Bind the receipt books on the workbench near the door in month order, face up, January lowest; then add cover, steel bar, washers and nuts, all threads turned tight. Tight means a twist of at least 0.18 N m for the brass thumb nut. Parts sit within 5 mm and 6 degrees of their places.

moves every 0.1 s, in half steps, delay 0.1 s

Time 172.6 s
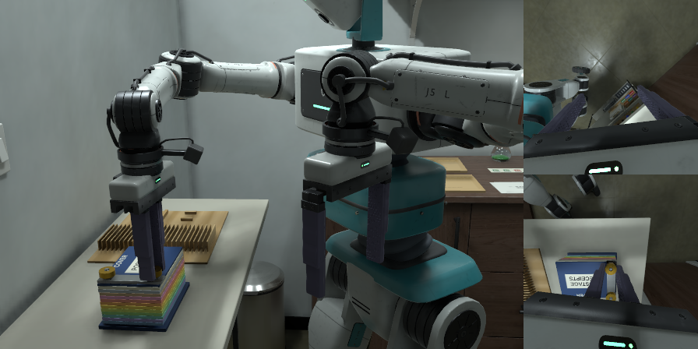C517 R454609447500600500464500407025e458536522 L528595414500600500430500429122e596536383

R499506504502618500500e502494498
R499506504502618500500
R501506504502618500500e504488499
R502506502502618500500
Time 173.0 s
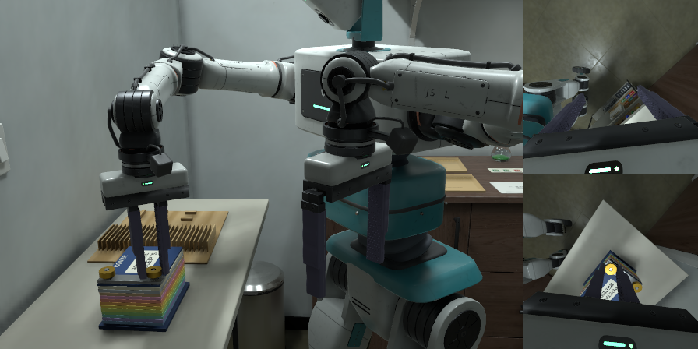C517 R454609447500600500404500470025e458535522 L529595414500600500430500429122e596536383

R502506502502618500500
R502506502502616500500e504490499
R502506502502616500500
R502506502500618500500e505486497
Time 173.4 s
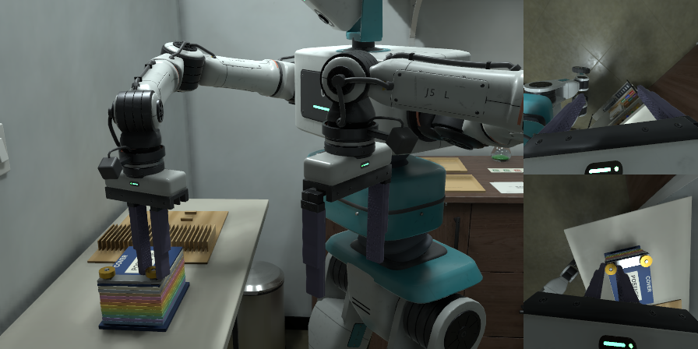C517 R454609447500600500417500556025e459532522 L528594414500600500430500429122e596536383

R502506502500618500500
R500506500502618498500e509486495
R500506500502618498500
R500506500500616500500
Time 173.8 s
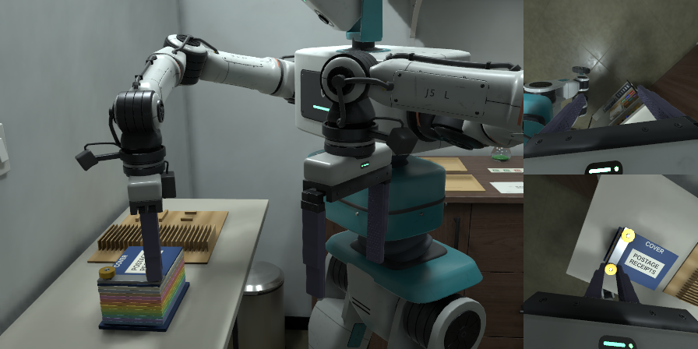C517 R455609447501600500492500600025e460529521 L528594414500600500430500429122e596536383

R500506500500616500500e506486497
R500506500502618500500
R498506500502610500500
R500506502500568500500
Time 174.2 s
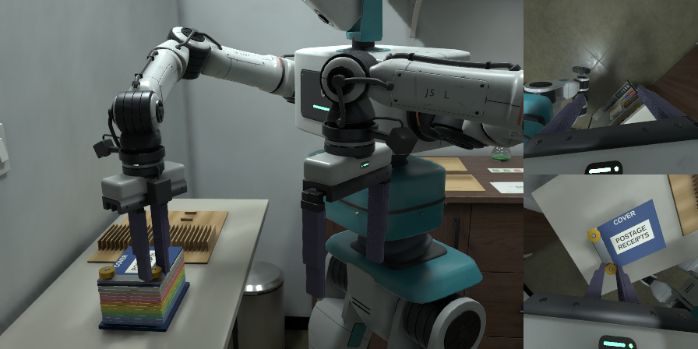C517 R454609447500600500572500569025e462526520 L528595414500600500430500429122e596536383

R500506502500524500500
hold
hold
R500500500500500500500
hold
